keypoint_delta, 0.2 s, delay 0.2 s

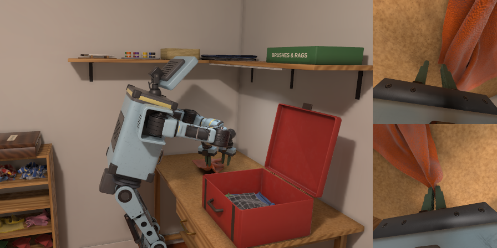R 151 677 1967, 9 99 14, 87 -1 -50, 6. L 281 716 2113, -7 99 13, -80 -13 58, 30. Base. Camera 767, 0 21 98, 100 -2 0

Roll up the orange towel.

R499502500496500502504500497 L499506500499500498499500498 B500500500
